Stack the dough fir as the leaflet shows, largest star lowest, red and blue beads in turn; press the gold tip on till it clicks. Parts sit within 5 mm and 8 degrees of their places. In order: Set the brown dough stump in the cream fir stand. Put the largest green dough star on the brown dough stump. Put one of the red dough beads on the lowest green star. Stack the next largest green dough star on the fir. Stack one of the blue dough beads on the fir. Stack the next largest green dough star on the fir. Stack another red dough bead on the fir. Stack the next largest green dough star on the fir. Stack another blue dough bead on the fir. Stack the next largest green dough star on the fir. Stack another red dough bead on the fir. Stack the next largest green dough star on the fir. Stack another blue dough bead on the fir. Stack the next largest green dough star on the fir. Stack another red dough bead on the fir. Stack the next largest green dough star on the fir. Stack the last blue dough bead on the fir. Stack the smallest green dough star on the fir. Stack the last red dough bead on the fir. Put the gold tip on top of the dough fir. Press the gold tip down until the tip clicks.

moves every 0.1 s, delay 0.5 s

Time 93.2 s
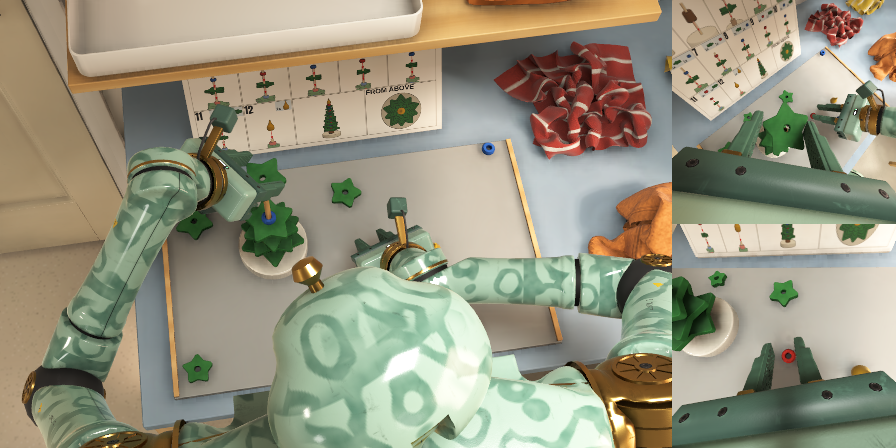C566 R514816380469577556589501546027e601757339 L478765383546576546571500430053e420763307

R500500500500500500497 L500523500
L500526500e508511487
L500526500e509511487
L499527500e508509487
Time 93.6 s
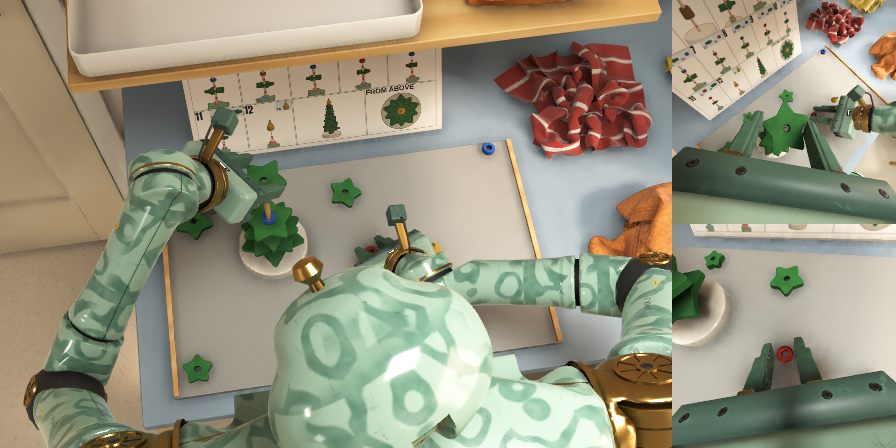C566 R514825380464577553584501554023e601757339 L478767384546576546571500430053e421764306

L500527500e507507488
L500527500e506507489
R500499499 L499524500e505506491
L499521500e505505492
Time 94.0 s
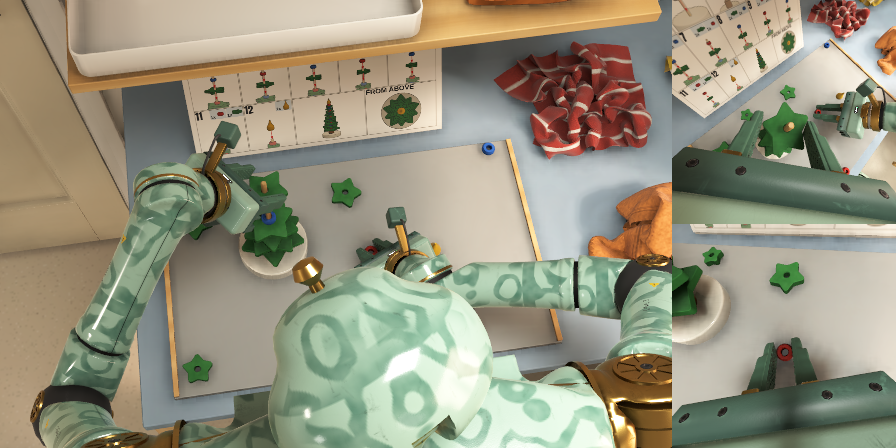C566 R514826380464576554584501554020e601757339 L478776384546576546571499430053e423767301

L500513500
R500500500 L500505500500500500514
hold
R500500500
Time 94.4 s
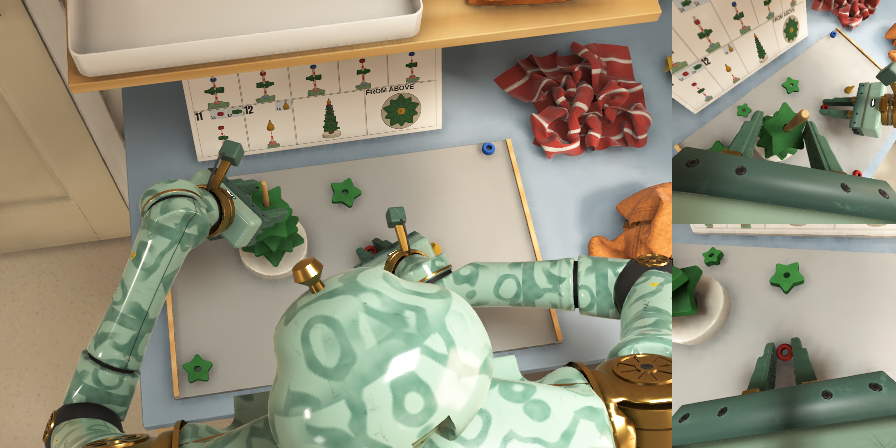C566 R514826380464576554584501554020e600757339 L478788384546576546571499430052e426771296

hold
hold
hold
R500492500 L499492499
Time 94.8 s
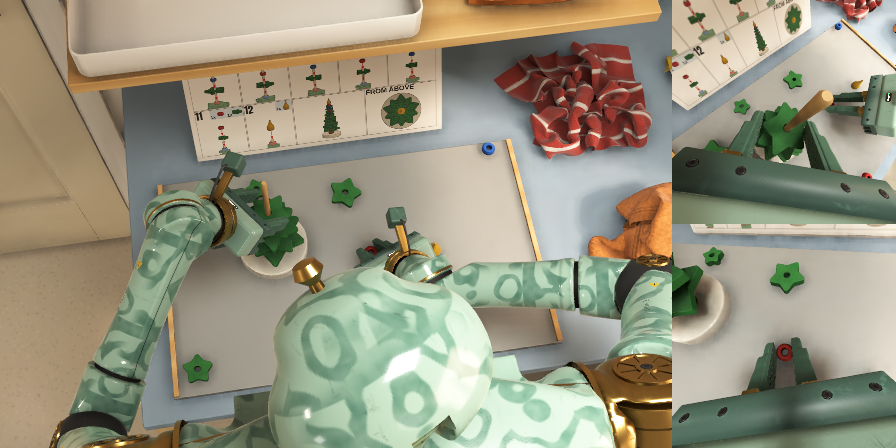C566 R514826380464576554584501554020e601757339 L477794384546576546571499430054e427772293

R499483500 L496484497500499500500
R496471501 L482483493500494500500
R491461501e500488512 L466488492500488500500
R485453500e495487515 L456498499500484500500
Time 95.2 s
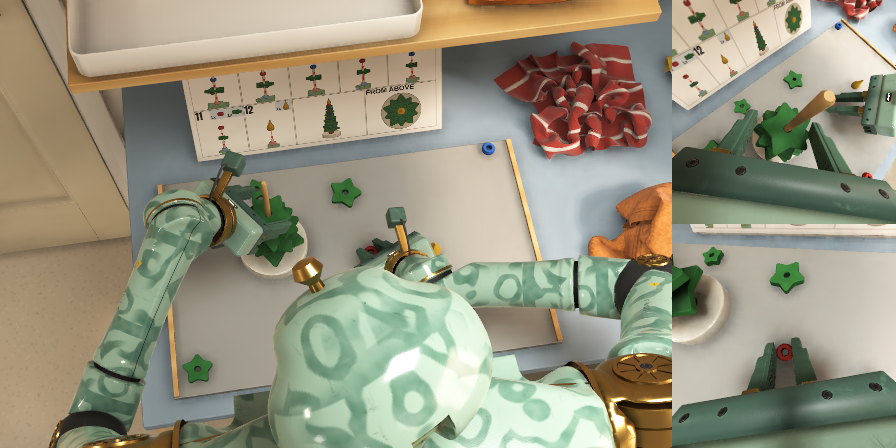C566 R514826380464576553584501554020e601757339 L477794384546576546571499430066e427772294

R481451500e489489515 L454509508500482500497
R477451500e483490516 L458524512500481500500
R475451500e478490517 L465536513500481500497
R473452500e473489518 L473543513500481501500
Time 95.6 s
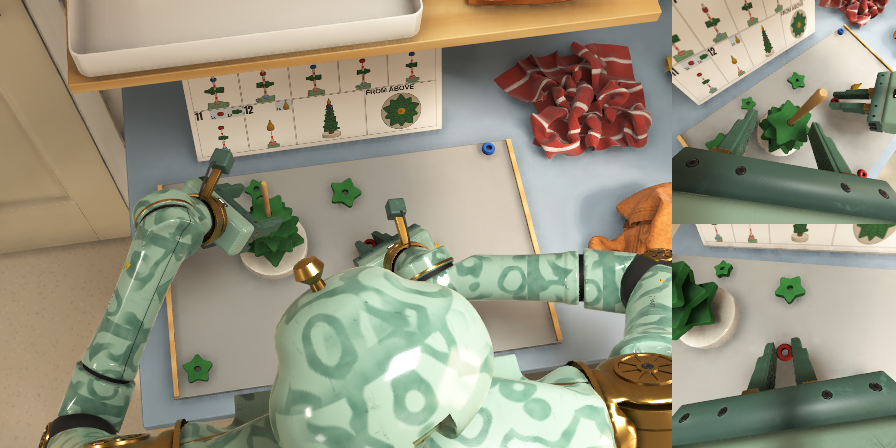C566 R513817380464576553584501554020e602755340 L472788382543576549576499435066e424771293

R472453500e470488517 L480545514500481501500
R470454500e466486517 L489541515500483501500
R468455500 L497532515500487501500
R465459502 L501517510501493500500
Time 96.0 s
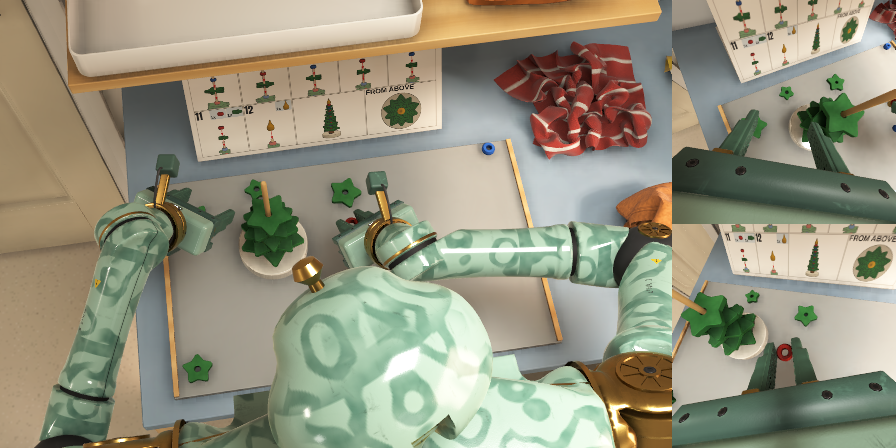C566 R505796380464577553584501555020e598750346 L454795385529576559590499457060e421771286

R463467503 L501505503
R465482504
R473496505 L501500500500500501500
R486502503500500500500
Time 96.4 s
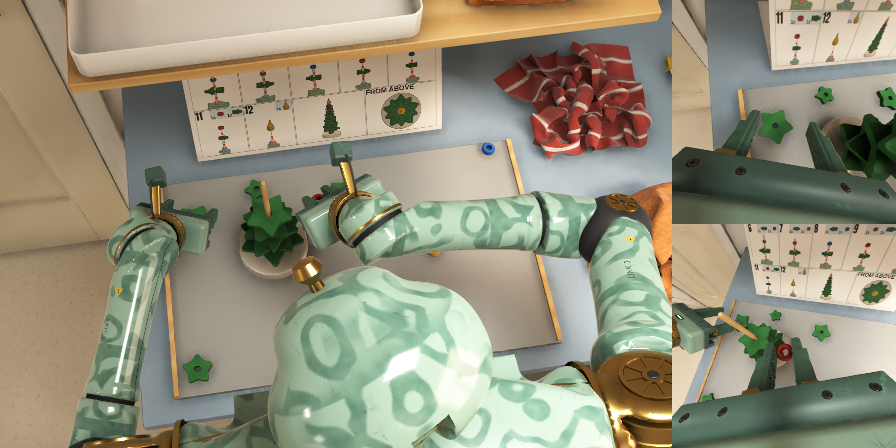C566 R493776380464577553584501555020e586745354 L446812392513576563598499481060e429775285

L501499500
hold
hold
hold
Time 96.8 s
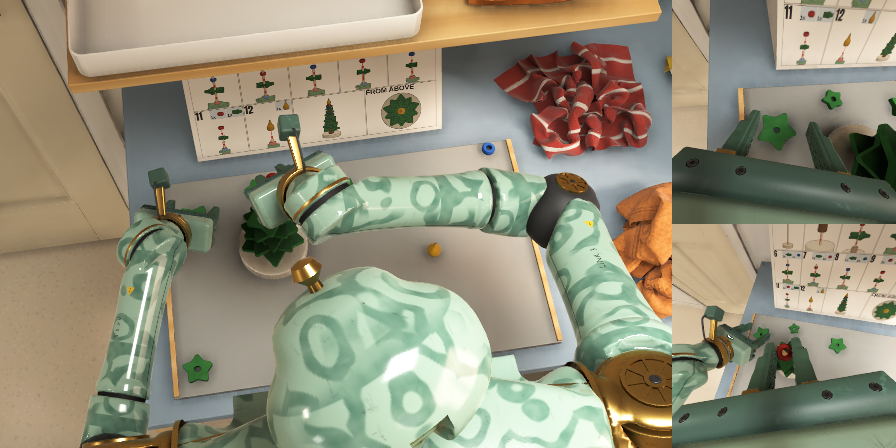C566 R478765382465577553584500555020e569739358 L446815394511576565599499485060e433776286

R500500500
R500500500 L500506500
R500502500 L500518500500499500500
R500504500 L500524500
R500506500 L500520500
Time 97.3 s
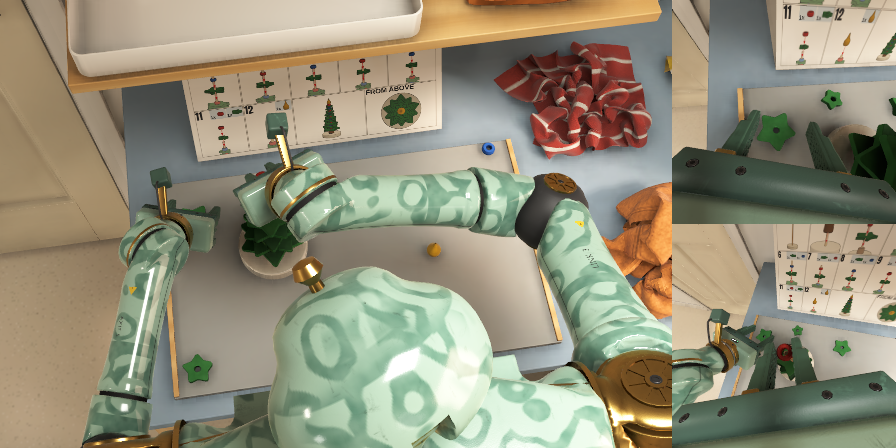C566 R476766382465577553584500555020e566739358 L446815394510576564599499485060e433776286

R500509499 L500511499500500500497
R500515499 L500504499500500500496
R501522500
R500529500 L500500500500500500497
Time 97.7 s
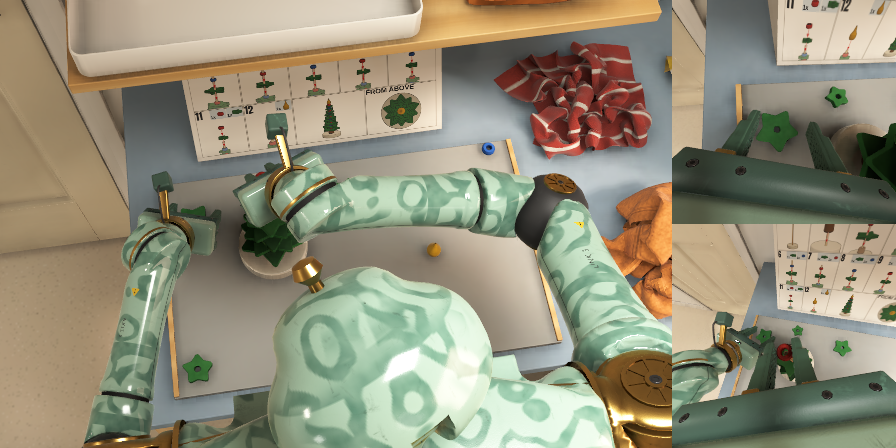C566 R475766382465577553584500555020e566739358 L446820394510576564599499486060e433776287

R500534499e503511494
R500535499
R501532500
R501526500
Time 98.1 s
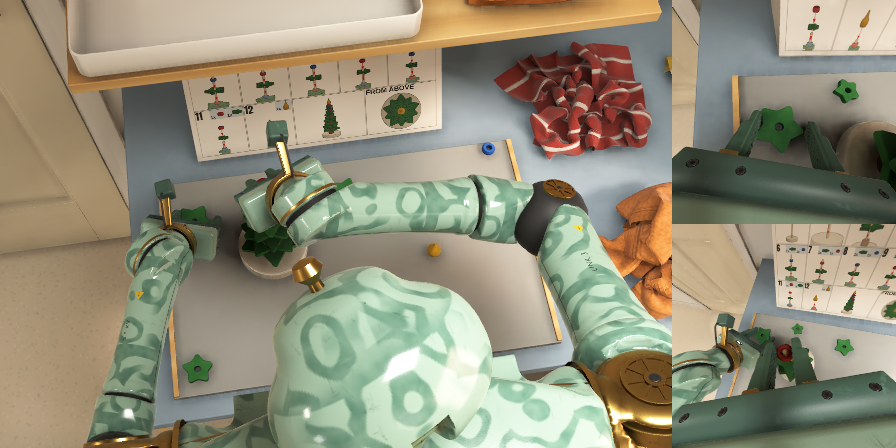C566 R475772382465577553584500555020e566741357 L446825394510576564599499486056e434776287

R501518499
R500508499
R500503499500500500507
L500499499500500500497
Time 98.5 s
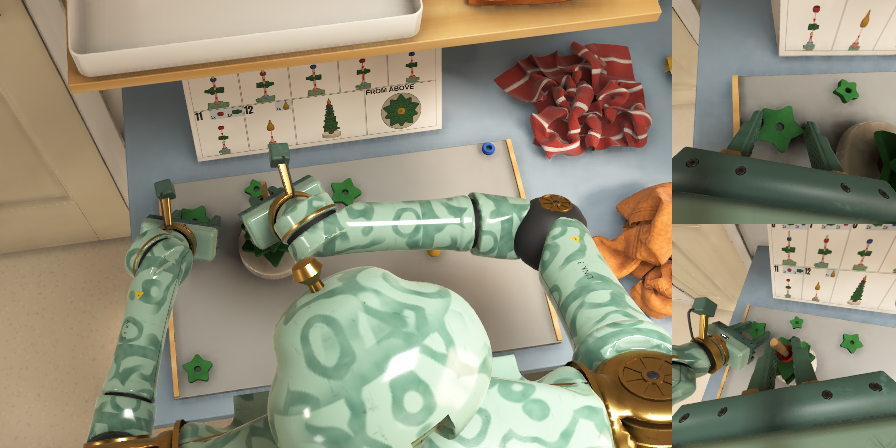C566 R475786383465577553584500555020e567746354 L446825394510576564599499486054e434776287

L500499499500500500496
R500499500 L500500500500500500509
L500500500500500500497
hold
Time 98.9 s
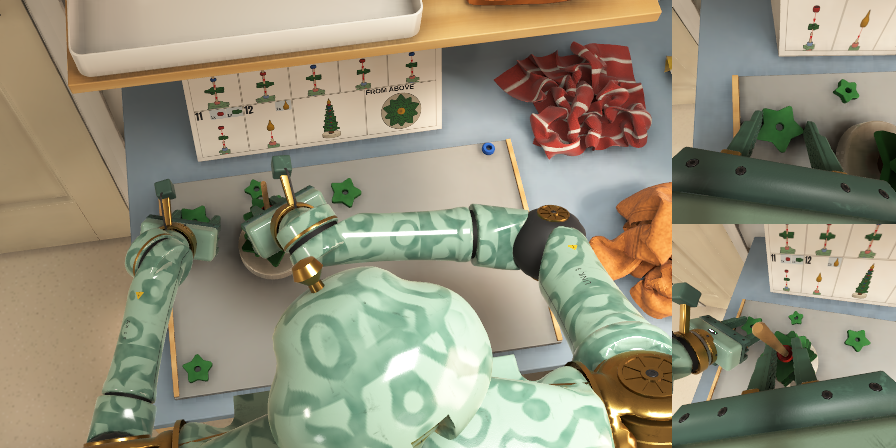C566 R475793383465577553584501555020e568749352 L446825394510576564599499486053e434776287

hold
L500499500500500500496
L500499500500500500509
L500499500500500500497
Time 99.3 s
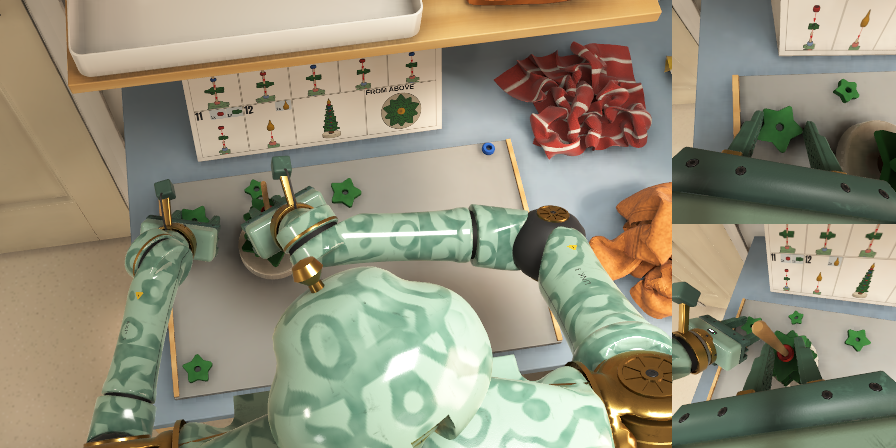C566 R475793383465577553584501555027e568749352 L446825394510576564599499486052e434776287

L501500500500500500496
L501500500500500500509
hold
L500500500500500500497
L500499500500500500508
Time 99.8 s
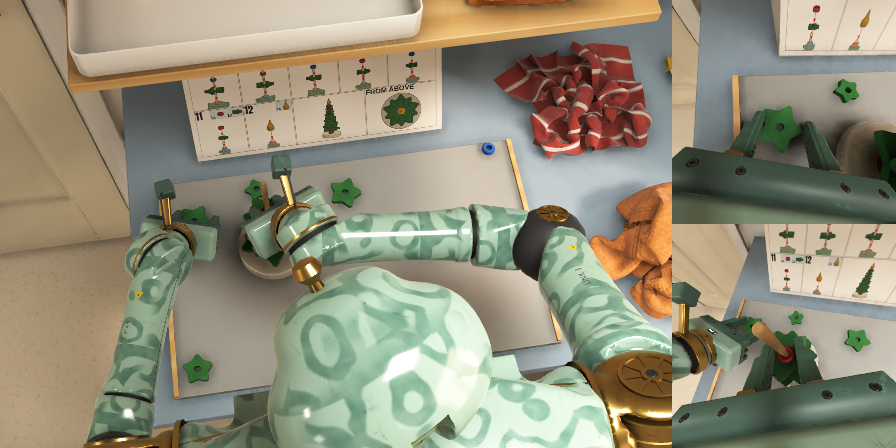C566 R475793383465577553584501555027e568749352 L446825394510576564599499486050e434776287

hold
hold
L500500499501500500508
hold
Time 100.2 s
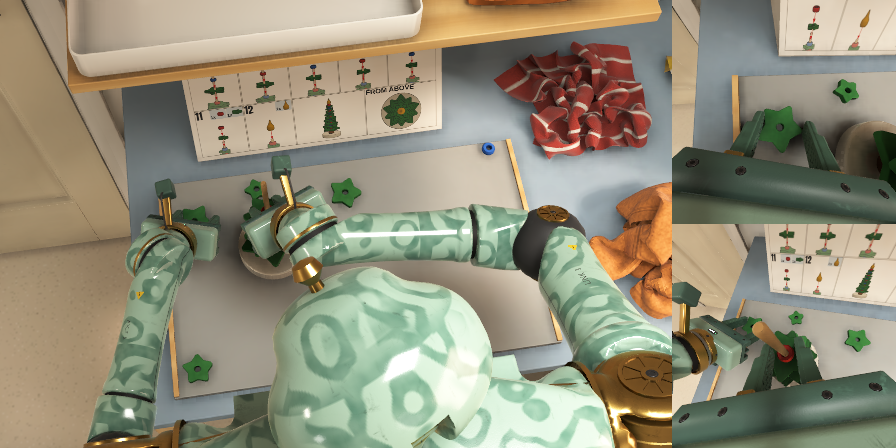C566 R475793383465577553584501555027e568749352 L446825394510576564599499486049e434776287

hold
hold
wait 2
R505495493 L500499500500500500508
R511490487
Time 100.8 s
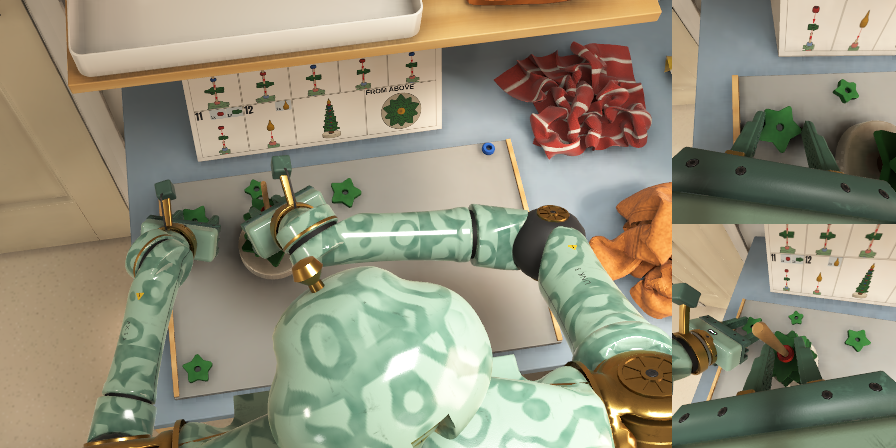C566 R475793383465577553584501555027e568749352 L446825394510575565599499486048e434776287

R523490486500501500500e521501500
R535493490500503500500e531500500
R544499501500504500500e539499499
R547505513500504500500e543496497
R547509522500504500500e543493496
R545511526500504500500e540491496
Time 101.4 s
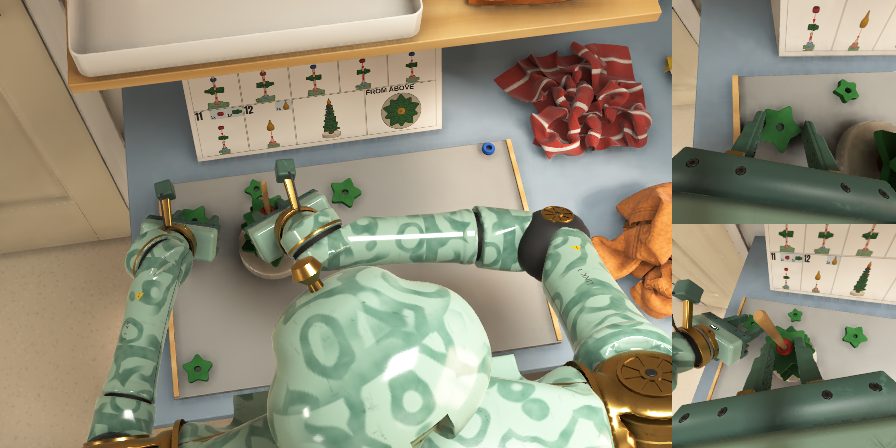C566 R478791380465577553584501555027e570750351 L446825394510575565599499486048e434776287

R544513527500503500500
R543513528500503500500
R543513528500503500500
R543513528500503500500
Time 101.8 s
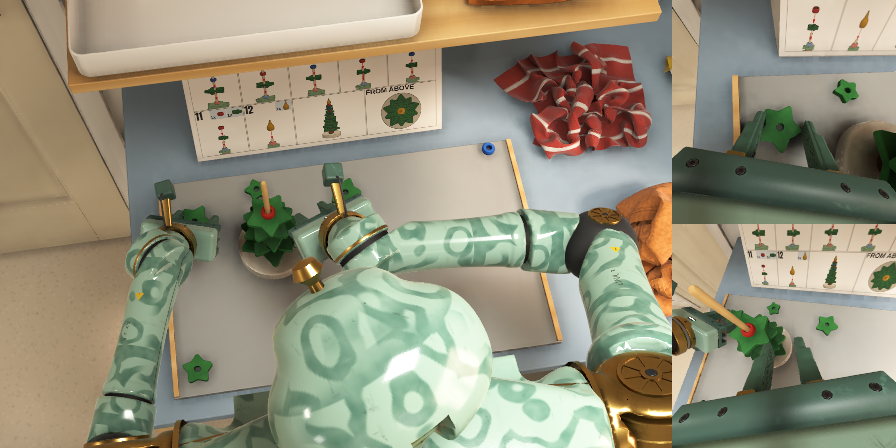C566 R495790380467577555586501551027e586749351 L446825394510575565599499486047e434776287

R543513528500503500500
R543513528500503500500e521488495
R543514527500503500500e518488496
R543514527500503500500
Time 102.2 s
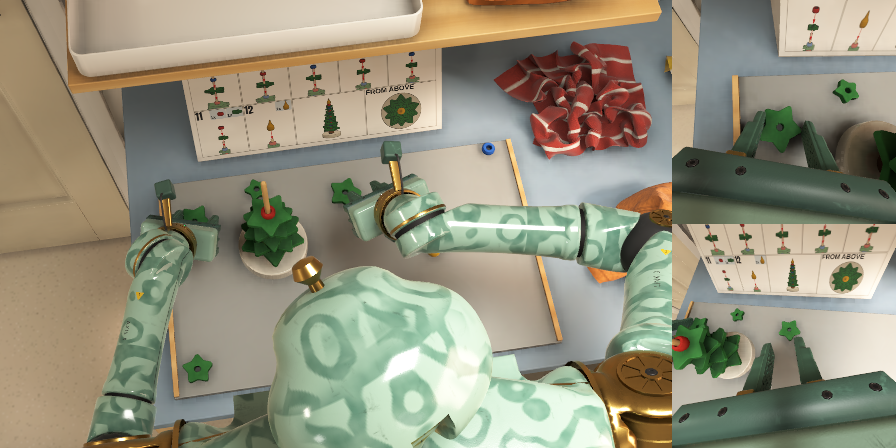C566 R514796392469577556589501546027e602745348 L446825394510575565599499486047e434776287

R543514527500503500500
R543514527
R542515527500502500500
R539516527501502500500
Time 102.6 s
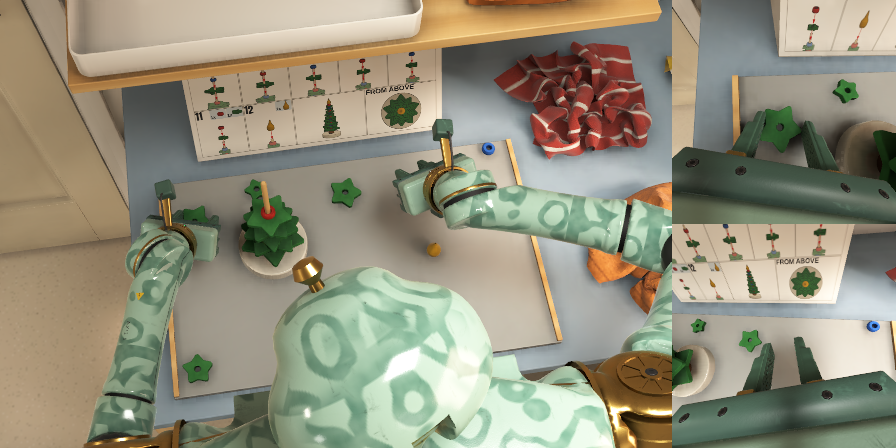C566 R532801404472577558591502542027e612741345 L446825394510575565599499486047e434776287

R531517525501502500500
R521516521500502500500
R510510513
hold
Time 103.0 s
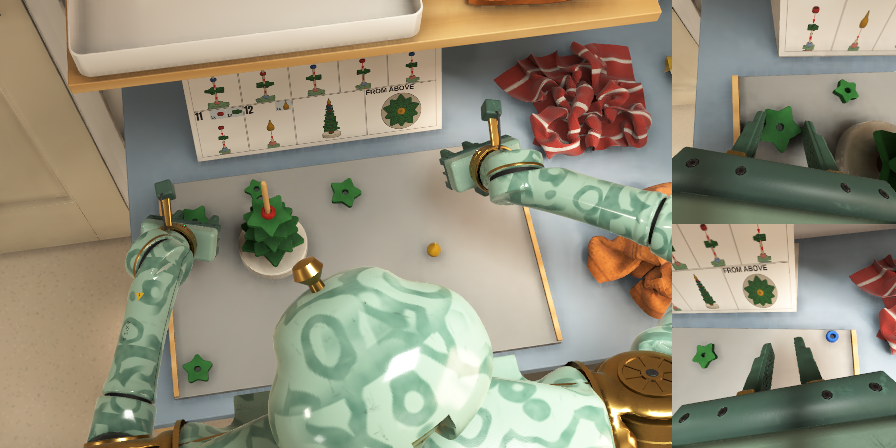C566 R550808416474577559592502539027e618738343 L446825394510575565599499486047e434776287

hold
hold
hold
hold
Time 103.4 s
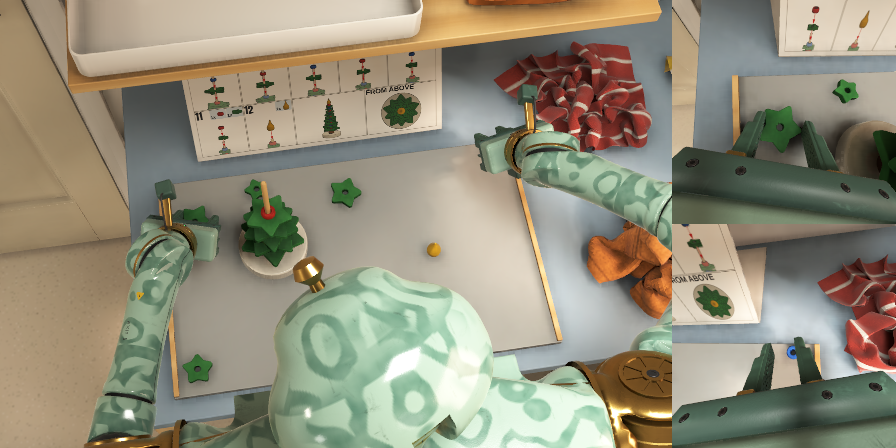C566 R564815427475576560593502536027e617738345 L446825394510576565599499486047e434776287

hold
R499500499
hold
hold
hold
